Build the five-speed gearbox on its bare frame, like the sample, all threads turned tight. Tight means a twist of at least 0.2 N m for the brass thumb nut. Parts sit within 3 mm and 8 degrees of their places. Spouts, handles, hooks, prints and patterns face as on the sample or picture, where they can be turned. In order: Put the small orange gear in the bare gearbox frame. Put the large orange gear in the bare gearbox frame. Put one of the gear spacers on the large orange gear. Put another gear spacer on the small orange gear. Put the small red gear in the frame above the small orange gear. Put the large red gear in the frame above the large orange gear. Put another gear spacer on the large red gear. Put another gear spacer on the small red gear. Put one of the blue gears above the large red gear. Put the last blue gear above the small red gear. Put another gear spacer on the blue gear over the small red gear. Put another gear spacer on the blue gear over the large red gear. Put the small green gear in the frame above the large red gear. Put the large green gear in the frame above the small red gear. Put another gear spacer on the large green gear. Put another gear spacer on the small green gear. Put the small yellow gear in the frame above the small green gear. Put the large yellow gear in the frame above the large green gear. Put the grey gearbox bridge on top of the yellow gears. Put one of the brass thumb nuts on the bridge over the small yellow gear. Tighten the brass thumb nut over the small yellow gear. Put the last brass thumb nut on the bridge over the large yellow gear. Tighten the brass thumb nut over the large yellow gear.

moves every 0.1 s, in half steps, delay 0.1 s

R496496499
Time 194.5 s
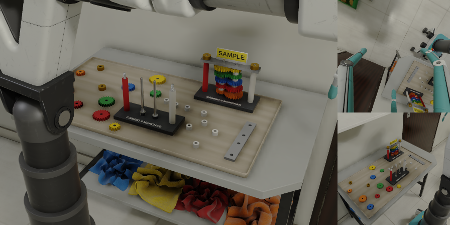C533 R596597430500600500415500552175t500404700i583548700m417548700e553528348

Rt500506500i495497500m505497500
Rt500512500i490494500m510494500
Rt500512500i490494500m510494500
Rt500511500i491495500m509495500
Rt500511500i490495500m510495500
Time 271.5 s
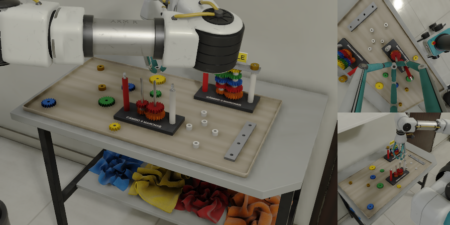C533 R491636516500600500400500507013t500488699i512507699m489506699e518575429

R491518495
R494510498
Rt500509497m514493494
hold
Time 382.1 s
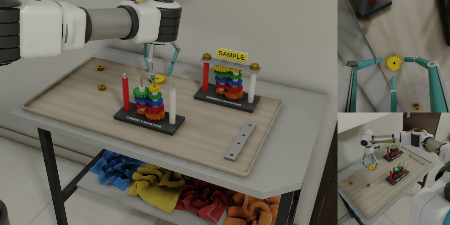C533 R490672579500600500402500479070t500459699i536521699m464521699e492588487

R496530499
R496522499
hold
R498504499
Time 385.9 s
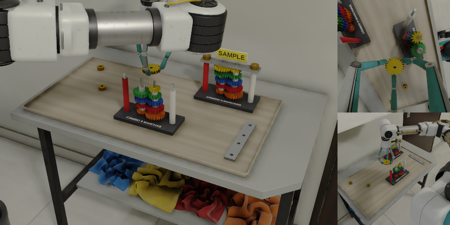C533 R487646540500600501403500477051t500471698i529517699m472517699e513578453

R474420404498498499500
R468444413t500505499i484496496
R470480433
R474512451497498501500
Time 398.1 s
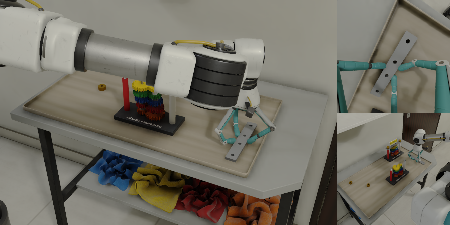C533 R550686492500600500411500546030t500471668i515510667m485510667e516583410

Ri496494497m504495497
hold
hold
hold
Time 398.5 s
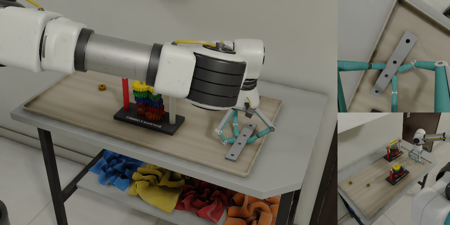C533 R549686492500600500411500546028t500471667i512510666m488510666e516583410

R498502499i498494498m502494498
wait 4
Ri499493498m501494498
hold
hold
R498490499
R496482499499502502500
R496464499499506502500
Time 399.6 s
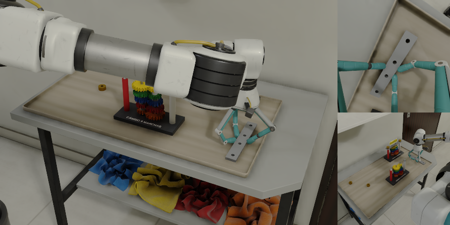C533 R549686492500600500411500546027t500471667i512510666m488510666e516584411

R493448502500514500500i500493498m500493499
R486430504500526500500
R474420508500534500500
R460414512500542500500
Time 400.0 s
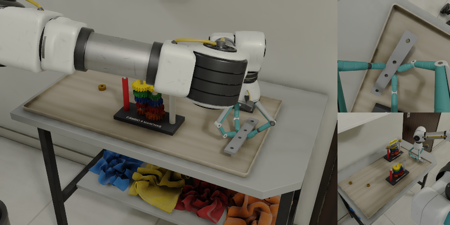C533 R549679492500600500415500552028t500471667i513509666m487509666e516582409

R448412516500546500500
R439416519500548500500
R432420521500550500500
R427426522499550502500
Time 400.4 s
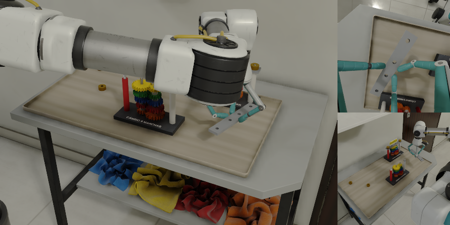C533 R542666495500600500430500572028t500470667i513509666m487509667e516578407

R422430524499550502500
R418434525499548502500e504484514
R417436527500548500500
R414440528498548499500
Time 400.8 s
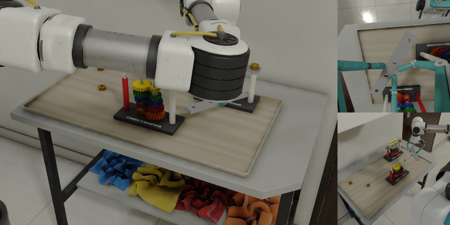C533 R530654499500600500453500588028t500470667i513509666m487509667e516576407

R412444529500550500500
R411448531499550502500
R411452533499550502500
R410456535499550502500
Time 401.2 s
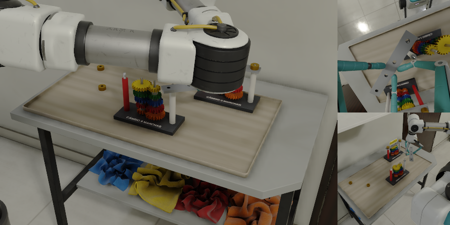C533 R516645503500600500479500598028t500470667i513509666m487509667e517574411

R409462539500550500500
R407470542500550500500e503496558
R407480544500548500500e501496564
R410494546500548500500
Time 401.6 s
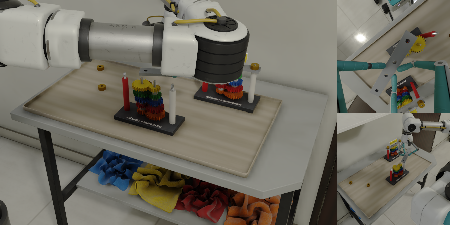C533 R502639510500600500507500600028t500470667i513509666m487509667e518574420

R419508544499544502500
R437524536499540502500
R455534527499532502500
R473534516500524500500
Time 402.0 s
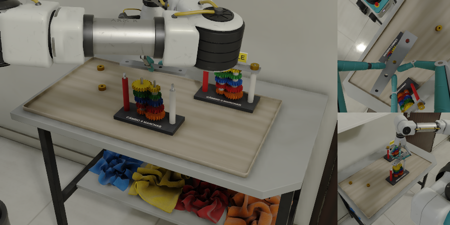C533 R489640517500600500532500595028t500471667i513509666m487509667e518575430

R485528507500518500500
R493518502
R496512501
R498506499t500509497i500493499
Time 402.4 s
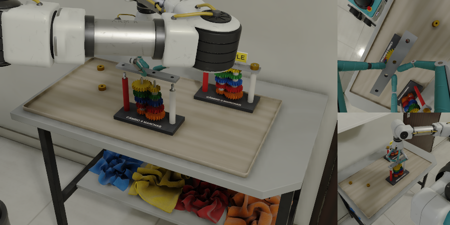C533 R485645519499600499543501590028t500471667i513509666m487509667e517577433

hold
hold
hold
R499504502501500496500
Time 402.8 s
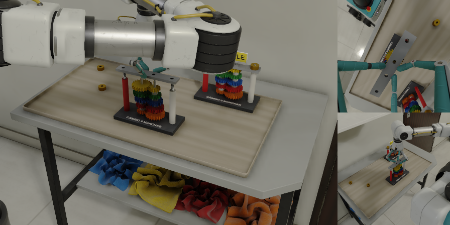C533 R485646519499600500543501590028t500470667i513509667m487509667e517578433

R501510503
R501514503499500496500
R500514500
R498514499
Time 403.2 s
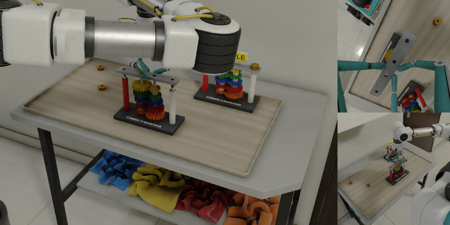C533 R486648519501600500543500590028t500470667i513509667m487509667e517579434

R498514499
R496516499
R496518499
R498518499
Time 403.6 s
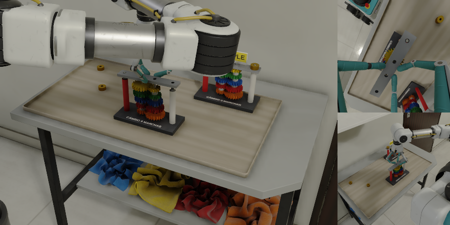C533 R486651519501600499544500590028t500470667i513509667m487509667e517580434

R498516499
R498510499
hold
hold
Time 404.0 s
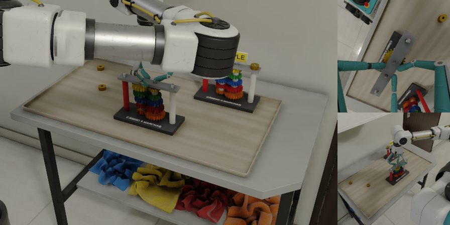C533 R486654519501600499544500590028t500470667i513509667m487509667e517581434

Rt500507498i500495499m501495499
R498498499t500502499i500498499m500498499
R498488499501500503500t500500501i501500500m499500500
R498472499t500499504i501501500m499501500
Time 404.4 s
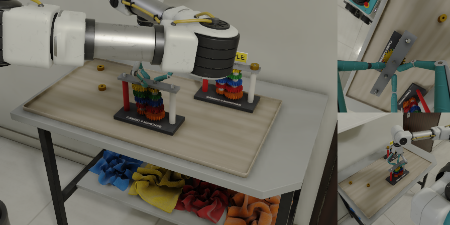C533 R486654519501600500543500590029t500470667i513509666m487509667e517581434

R495444502501498503500t500498506i502501500m498501500
R491424508t500498508i503501500m497501500e502468507
R476422528500492500500t500498513i509505500m491505500e499466534
R457432551500490500500t500497509i511506502m489505502
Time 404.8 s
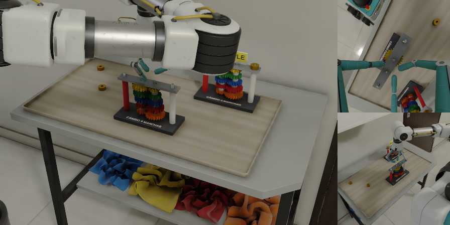C533 R486646520500600500543500590035t500467676i516510667m484510667e517579434

R436460575500486500500t500499500i509504502m491504502
R422488594500484500500t500501493
R412520597500482500500t500503490
R410542596500482500500t500503490
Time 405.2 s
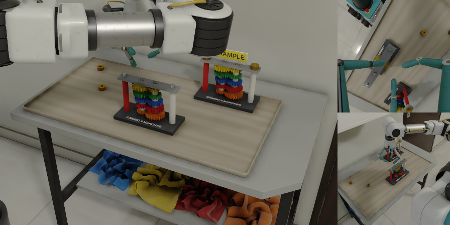C533 R476640532500600500536500593050t500466677i526515668m474515669e515576447

R412562590500482500500
R414574585500482500500t500501497e451538595
R417584577503482499500e449540586
R419590572503482499500
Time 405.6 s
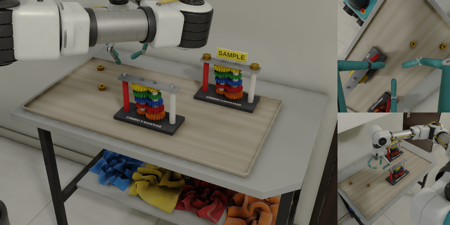C533 R462650547500600499526501597048t500469669i526515668m474515669e507581466

R420598566503482499500
R426600563502482501500
R433594553502482501500
R445582545502486501500
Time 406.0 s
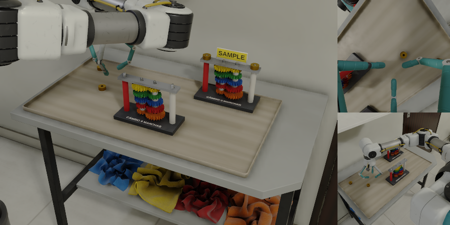C533 R450666559500600499516501599048t500469669i526515668m474515669e498589479

R459562533503490499500
R471544522503492499500
R483526513
R487516506
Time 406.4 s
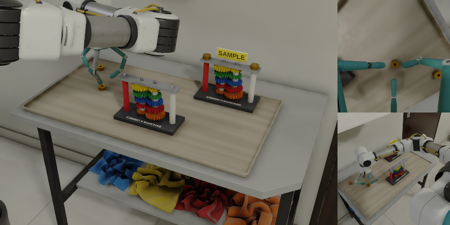C533 R443676564500600500509500600048t500469669i526515668m474515669e491595485

hold
hold
hold
hold
hold
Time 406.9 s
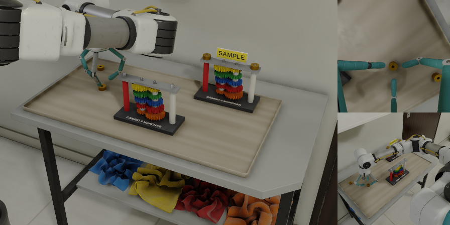C533 R442678565500600500509500600048t500469669i526515668m474515669e490596486

hold
R499498497
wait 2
R498508499t500505499i496498499m504498499
R498516499
R498528499t500504499
R498532499t500502499i498499499m502498499e496510501
